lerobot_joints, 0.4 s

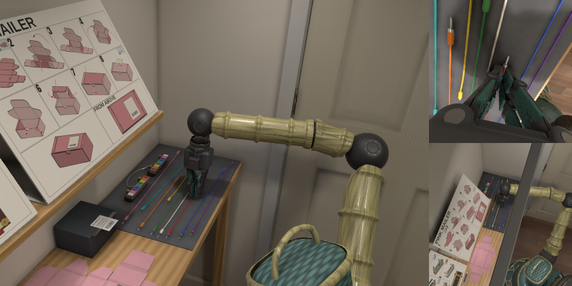R joints 158 42 41 101 -39 -89 100, 631 -261 20, -5 10 -99, -89 -45 0, 7. Torso joints 98. Base. Camera -118 454 763, 60 -64 -48, -70 -71 6
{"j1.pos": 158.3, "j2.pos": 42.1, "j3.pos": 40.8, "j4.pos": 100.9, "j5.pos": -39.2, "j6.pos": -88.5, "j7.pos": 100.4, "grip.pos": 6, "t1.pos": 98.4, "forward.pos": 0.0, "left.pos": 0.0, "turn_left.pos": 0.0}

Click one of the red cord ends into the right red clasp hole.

{"j1.pos": 157.8, "j2.pos": 42.2, "j3.pos": 40.7, "j4.pos": 101.0, "j5.pos": -39.0, "j6.pos": -88.3, "j7.pos": 100.1, "grip.pos": 7, "t1.pos": 97.7, "forward.pos": 0.1, "left.pos": 0.0, "turn_left.pos": 0.0}
